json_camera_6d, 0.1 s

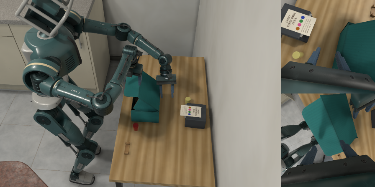R -46 -67 1556, 1 64 77, 96 22 -20, 76. L 151 12 1673, 7 95 30, -99 4 9, 50. Base. Camera 1346, -3 -68 -74
{"right": {"position": [-0.046, -0.067, 1.556], "rotation": [0.293, -0.738, 0.608, 0.956, 0.216, -0.197], "gripper": 0.076}, "left": {"position": [0.151, 0.012, 1.673], "rotation": [-0.076, 0.303, -0.950, -0.995, 0.045, 0.094], "gripper": 0.050}, "base": [0.000, 0.000, 0.000]}

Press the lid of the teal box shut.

{"right": {"position": [-0.038, -0.079, 1.571], "rotation": [0.189, -0.739, 0.647, 0.976, 0.065, -0.210], "gripper": 0.076}, "left": {"position": [0.151, 0.012, 1.673], "rotation": [-0.076, 0.303, -0.950, -0.995, 0.045, 0.094], "gripper": 0.050}, "base": [0.000, 0.000, 0.000]}
